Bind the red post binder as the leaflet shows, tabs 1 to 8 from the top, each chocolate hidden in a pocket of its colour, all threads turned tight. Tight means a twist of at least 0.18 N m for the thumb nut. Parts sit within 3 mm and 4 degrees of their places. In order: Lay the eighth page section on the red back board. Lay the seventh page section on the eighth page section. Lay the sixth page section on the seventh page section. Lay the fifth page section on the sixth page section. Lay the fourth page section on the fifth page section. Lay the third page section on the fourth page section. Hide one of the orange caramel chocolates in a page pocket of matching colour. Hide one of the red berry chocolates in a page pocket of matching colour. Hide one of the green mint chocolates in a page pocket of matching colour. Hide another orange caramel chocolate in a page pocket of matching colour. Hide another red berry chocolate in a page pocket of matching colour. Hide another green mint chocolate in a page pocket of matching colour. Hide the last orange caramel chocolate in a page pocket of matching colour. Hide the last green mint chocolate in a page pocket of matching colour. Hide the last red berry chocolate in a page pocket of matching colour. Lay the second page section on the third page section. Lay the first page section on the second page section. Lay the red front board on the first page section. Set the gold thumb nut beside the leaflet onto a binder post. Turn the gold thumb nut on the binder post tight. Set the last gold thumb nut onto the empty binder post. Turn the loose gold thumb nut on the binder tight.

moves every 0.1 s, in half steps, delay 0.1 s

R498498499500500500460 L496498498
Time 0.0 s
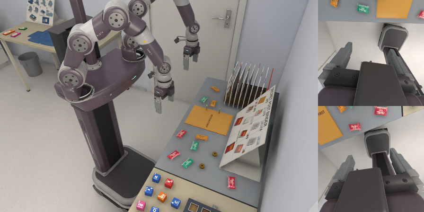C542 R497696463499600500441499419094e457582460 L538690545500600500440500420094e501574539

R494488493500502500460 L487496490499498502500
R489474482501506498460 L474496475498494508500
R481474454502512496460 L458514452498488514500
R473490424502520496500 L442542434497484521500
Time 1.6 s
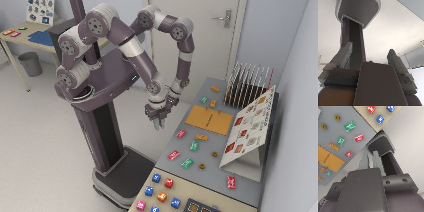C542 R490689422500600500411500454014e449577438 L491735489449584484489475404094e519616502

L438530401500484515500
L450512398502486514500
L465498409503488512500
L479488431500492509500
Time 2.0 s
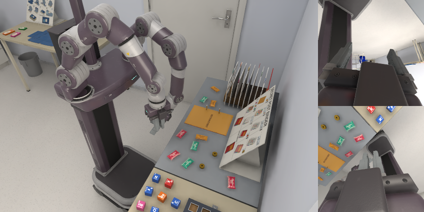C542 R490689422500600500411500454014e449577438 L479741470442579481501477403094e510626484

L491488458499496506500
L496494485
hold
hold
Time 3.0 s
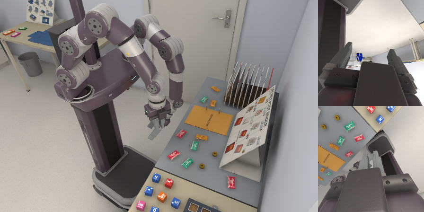C542 R490689422500600500411500454014e449577438 L476739460439577479506478403094e506626479

hold
B502503503
B506509510
B511518520
B516527530
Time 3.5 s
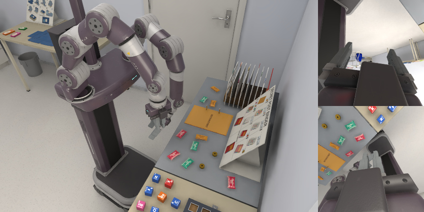C542 R492689423500600500412500453014e452577439 L478739461440577479507478403094e508626481

B520536539
B524543546
B527549552
R498498504 B529553556
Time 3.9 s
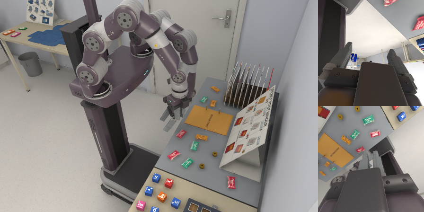C542 R517689440500600500418500443014e475577451 L499739476442577472518478404094e526626499

B531556561
L498498504 B531557562
B532558563
B531557560
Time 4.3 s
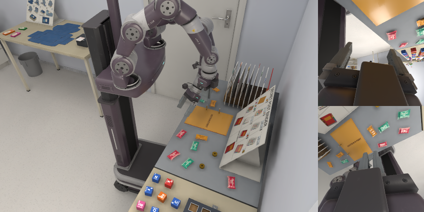C542 R551689471500600500430500429014e508577474 L527739503448577462535478409094e549626530

B529553556
B526547551
B523541545
B519534537
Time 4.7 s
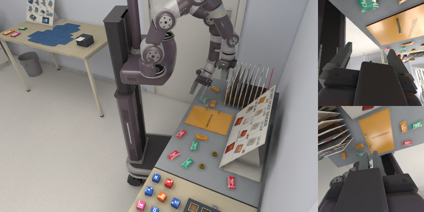C542 R579689508500600500443499418014e535577502 L549739535456576453551478417094e566626565

B515527529
B511518520
B505508509
R496498494
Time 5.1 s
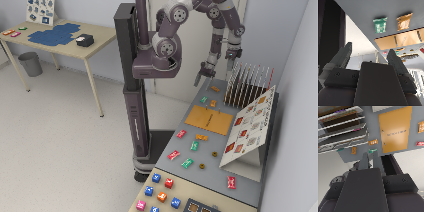C542 R590689529500600500451499413014e547577519 L558739553460576449558478422094e572626584

hold
hold
hold
hold
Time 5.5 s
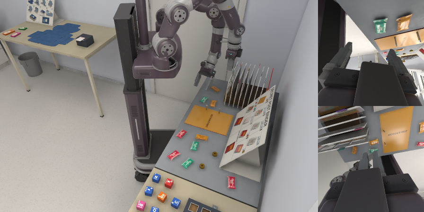C542 R589689528500600500451500413014e547577519 L558739553461577450558478422094e573626585

hold
hold
hold
R498498499
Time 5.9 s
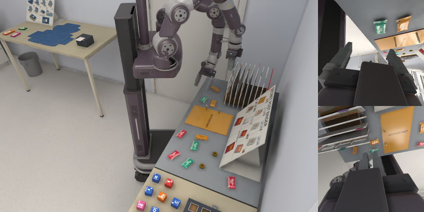C542 R590689529500600500451500413014e548577520 L558739553461577449558478422094e573626585

R504500495499496497500
R518500489495490491500
R534502478490484482500
R551500471487474476500
